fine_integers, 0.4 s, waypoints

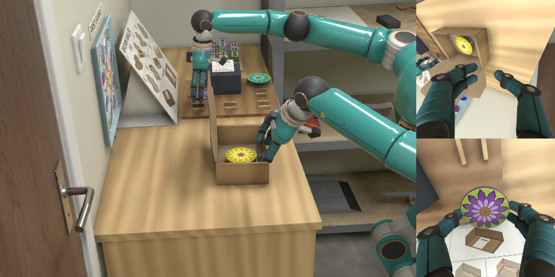R 707 -329 75, 9 0 -100, 14 99 1, 78, tips 0 -49 146, 12 47 147, -12 45 147. L 556 192 158, 36 -50 -79, 22 87 -45, 29, tips 0 24 145, 12 -22 147, -12 -22 146. Base. Camera 679 1305 801, 0 -88 -48, -100 2 -4
70721,-32873,7550,2084,30437,27,7844,0,-4949,14583,1151,4701,14674,-1152,4508,14657,55624,19164,15764,1734,26297,-7026,2915,0,2393,14541,1152,-2242,14668,-1151,-2223,14640,0,0,0

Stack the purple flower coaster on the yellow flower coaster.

59396,-22170,10734,2081,30434,-11,6360,0,-3289,14478,1151,3390,14591,-1151,3216,14564,55647,19153,15742,1733,26303,-7015,2875,0,2397,14535,1151,-2253,14662,-1151,-2234,14634,6,1,1
